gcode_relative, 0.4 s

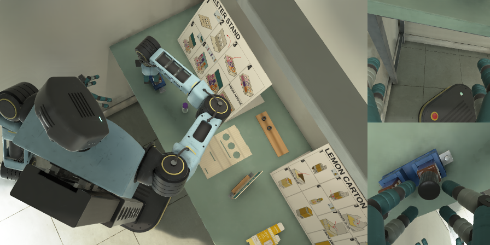R 420 28 900, -1 3 -100, -89 -46 -1, 30, tips 18 -23 131, 19 23 131, -19 22 131, -19 -22 131. L 290 211 801, 54 -54 -64, -55 -81 21, 112, tips 19 66 131, 19 -66 131, -19 -66 131, -19 66 131. Base. Camera 5 -304 2177, 22 10 -97, 43 -90 0

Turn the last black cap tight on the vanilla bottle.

T1 G91 G1 X-1.1 Y-0.5 Z0.8 A0.0 B0.0 C3.8 S30.2
